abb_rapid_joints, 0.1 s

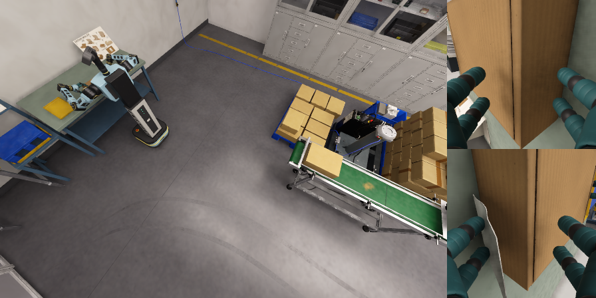R joints 53 53 -58 88 114 -66 -68, 517 -149 885, 4 76 -64, 4 64 77, 72, tips 19 -44 131, 19 44 131, -19 44 131, -19 -44 131. L joints 42 34 -29 77 94 -89 -72, 532 147 884, -4 -77 -64, 3 64 -77, 71, tips 19 44 131, 19 -44 131, -19 -44 131, -19 44 131. Torso joints 647. Base. Camera -1571 559 2295, 18 -38 -91, -86 -51 4
T_ROB_R: MoveAbsJ [53.2,53.4,-58.3,88.4,114.2,-65.8,-67.6], vmax, fine, tool0;
T_ROB_R: g_MoveTo 72.4;
T_ROB_R: Set_thumb [18.5,-44.2,131.0];
T_ROB_R: Set_index [18.6,44.4,130.9];
T_ROB_R: Set_middle [-18.6,43.6,131.4];
T_ROB_R: Set_ring [-18.6,-43.8,130.9];
T_ROB_L: MoveAbsJ [41.5,34.5,-29.3,77.3,94.1,-88.7,-71.8], vmax, fine, tool0;
T_ROB_L: g_MoveTo 71.3;
T_ROB_L: Set_thumb [18.6,43.6,130.8];
T_ROB_L: Set_index [18.6,-43.9,130.9];
T_ROB_L: Set_middle [-18.6,-43.6,130.9];
T_ROB_L: Set_ring [-18.6,43.7,131.2];
Set_torso [647.2];
Set_base [0.0,0.0,0.0];

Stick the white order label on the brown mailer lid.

T_ROB_R: MoveAbsJ [53.2,53.3,-58.5,88.6,114.0,-65.4,-67.5], vmax, fine, tool0;
T_ROB_R: g_MoveTo 72.0;
T_ROB_R: Set_thumb [18.5,-44.1,131.5];
T_ROB_R: Set_index [18.6,45.0,130.9];
T_ROB_R: Set_middle [-18.6,44.0,131.0];
T_ROB_R: Set_ring [-18.6,-44.4,131.2];
T_ROB_L: g_MoveTo 71.4;
T_ROB_L: Set_thumb [18.6,43.5,130.4];
T_ROB_L: Set_index [18.6,-44.1,130.6];
T_ROB_L: Set_middle [-18.6,-43.9,130.6];
T_ROB_L: Set_ring [-18.6,43.7,130.9];
